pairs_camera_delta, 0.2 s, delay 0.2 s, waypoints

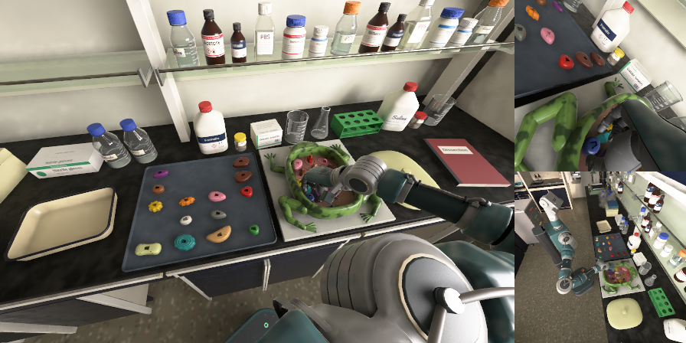R 179 76 653, 0 64 77, -59 -62 52, 23, tips 15 20 125, 15 73 126, 7 44 74, -10 41 64, -22 40 59. Base. Head -38 49. Camera 602, 0 -65 -76

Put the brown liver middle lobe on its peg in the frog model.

position x=-8 y=-26 z=-30 rotation rx=+0.0 ry=-0.1 rz=-0.1 grip=+8 thumb thumb_x=+0 thumb_y=-6 thumb_z=+0 index index_x=+0 index_y=+6 index_z=+0 middle middle_x=+0 middle_y=+0 middle_z=+0 ring ring_x=+0 ring_y=-1 ring_z=+1 little little_x=+1 little_y=-1 little_z=+1 | base forward=+0 left=+0 turn_left=+0.0 | head pan=+0.2 tilt=+0.0
